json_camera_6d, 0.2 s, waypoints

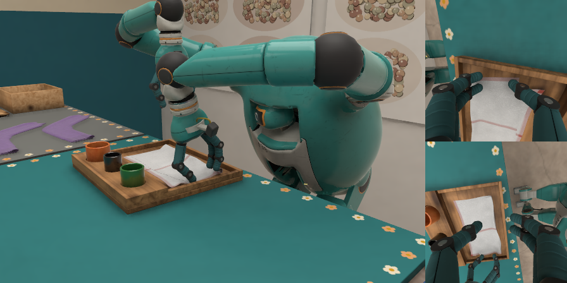R -104 -110 1029, 2 96 28, 85 -17 50, 48, tips 0 -33 145, 12 32 147, -12 32 147. L -24 64 855, 22 87 44, -73 44 -52, 44, tips 0 30 145, 12 -31 146, -12 -31 147. Base. Camera 341, 0 -96 -28
{"right": {"position": [-0.104, -0.110, 1.029], "rotation": [-0.528, -0.232, 0.817, 0.849, -0.166, 0.501], "gripper": 0.048, "thumb": [0.000, -0.033, 0.145], "index": [0.012, 0.032, 0.147], "middle": [-0.012, 0.032, 0.147]}, "left": {"position": [-0.024, 0.064, 0.855], "rotation": [0.646, 0.209, -0.735, -0.732, 0.444, -0.517], "gripper": 0.044, "thumb": [0.000, 0.030, 0.145], "index": [0.012, -0.031, 0.146], "middle": [-0.012, -0.031, 0.147]}, "base": [0.000, 0.000, 0.000]}

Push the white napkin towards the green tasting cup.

{"right": {"position": [-0.104, -0.109, 1.029], "rotation": [-0.528, -0.232, 0.817, 0.849, -0.166, 0.501], "gripper": 0.048, "thumb": [0.000, -0.033, 0.145], "index": [0.012, 0.032, 0.147], "middle": [-0.012, 0.032, 0.147]}, "left": {"position": [-0.031, 0.067, 0.849], "rotation": [0.645, 0.208, -0.735, -0.732, 0.447, -0.515], "gripper": 0.047, "thumb": [0.000, 0.033, 0.146], "index": [0.012, -0.031, 0.147], "middle": [-0.012, -0.031, 0.147]}, "base": [0.000, 0.000, 0.000]}
